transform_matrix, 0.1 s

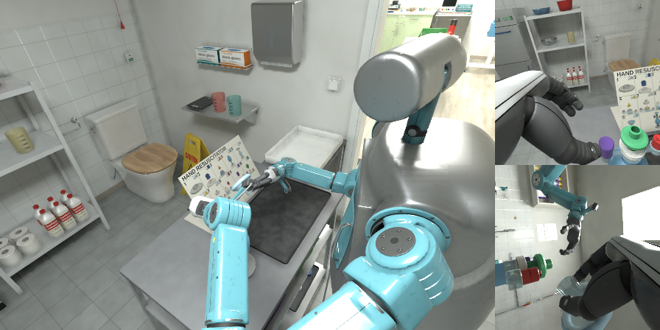R 463 -141 296, 68 70 -25, -32 57 75, 12, tips 16 29 124, 16 66 125, 6 45 63. L 465 101 408, 8 -56 -82, -100 -1 -9, 54, tips 15 -12 124, 21 -81 125, 4 -81 125. Base. Camera 147 556 936, 34 -75 -57, -93 -37 -7
right matrix: -0.666 -0.316 0.676 0.463 0.432 0.574 0.695 -0.141 -0.608 0.755 -0.246 0.296; gripper: 0.012; thumb: 0.016 0.029 0.124; index: 0.016 0.066 0.125; middle: 0.006 0.045 0.063
left matrix: -0.047 -0.996 0.082 0.465 -0.825 -0.007 -0.565 0.101 0.563 -0.094 -0.821 0.408; gripper: 0.054; thumb: 0.015 -0.012 0.124; index: 0.021 -0.081 0.125; middle: 0.004 -0.081 0.125
base: 0.000 0.000 0.000

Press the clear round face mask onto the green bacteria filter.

right matrix: -0.511 -0.526 0.680 0.467 0.339 0.603 0.722 -0.109 -0.790 0.600 -0.130 0.314; gripper: 0.000; thumb: 0.017 0.039 0.122; index: 0.017 0.056 0.122
left matrix: -0.047 -0.996 0.081 0.465 -0.824 -0.007 -0.566 0.101 0.564 -0.094 -0.820 0.408; thumb: 0.015 -0.013 0.125
